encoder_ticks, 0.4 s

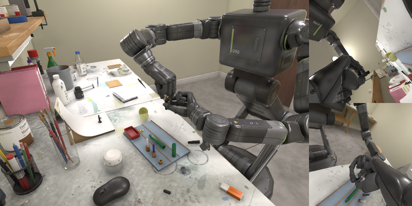R joints 94 18 -84 62 123 -87 -74, 510 -29 188, -5 -2 -100, -49 87 1, 5, tips 15 32 125, 16 61 126, 6 44 74, -9 40 66, -21 39 59. L joints 43 24 -40 81 -50 65 11, 505 -25 158, 50 -87 2, 86 50 -7, 6, tips 15 -35 124, 24 -56 125, 7 -56 125, -11 -43 56, -22 -42 51. Torso joints 248. Base. Camera 898 478 511, -48 -73 -48, -82 57 -4
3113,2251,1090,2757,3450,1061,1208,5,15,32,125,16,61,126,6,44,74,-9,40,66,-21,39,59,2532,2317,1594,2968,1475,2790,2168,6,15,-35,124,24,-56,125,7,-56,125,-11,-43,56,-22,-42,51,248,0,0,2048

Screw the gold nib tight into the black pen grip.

3121,2143,1088,2590,3452,875,953,5,15,33,125,16,61,126,6,44,74,-9,41,66,-21,39,59,2533,2318,1595,2971,1475,2789,2170,0,16,-50,120,22,-49,122,6,-49,121,-11,-43,56,-22,-42,51,247,0,0,2048
